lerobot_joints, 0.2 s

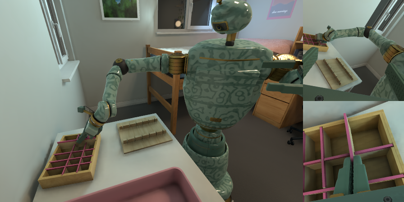R joints 97 82 -112 97 58 -76 -56, 484 -633 67, 31 -63 -71, -90 -44 0, 3. L joints 66 36 -29 113 -74 75 -41, 432 51 409, -19 -98 -7, -95 16 28, 110. Torso joints 245. Base. Camera 892 -161 520, -86 -25 -44, -27 96 -1
{"right_j1.pos": 96.9, "right_j2.pos": 81.9, "right_j3.pos": -111.7, "right_j4.pos": 97.1, "right_j5.pos": 57.5, "right_j6.pos": -76.5, "right_j7.pos": -55.8, "right_grip.pos": 3, "left_j1.pos": 66.5, "left_j2.pos": 35.9, "left_j3.pos": -28.9, "left_j4.pos": 112.8, "left_j5.pos": -74.3, "left_j6.pos": 74.6, "left_j7.pos": -40.5, "left_grip.pos": 100, "t1.pos": 244.8, "forward.pos": 0.0, "left.pos": 0.0, "turn_left.pos": 0.0}

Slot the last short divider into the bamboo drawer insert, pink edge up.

{"right_j1.pos": 96.1, "right_j2.pos": 81.5, "right_j3.pos": -112.0, "right_j4.pos": 96.5, "right_j5.pos": 56.7, "right_j6.pos": -75.5, "right_j7.pos": -55.2, "right_grip.pos": 0, "left_j1.pos": 66.5, "left_j2.pos": 35.9, "left_j3.pos": -28.9, "left_j4.pos": 112.8, "left_j5.pos": -74.3, "left_j6.pos": 74.6, "left_j7.pos": -40.5, "left_grip.pos": 100, "t1.pos": 244.8, "forward.pos": -0.1, "left.pos": -0.1, "turn_left.pos": 0.0}
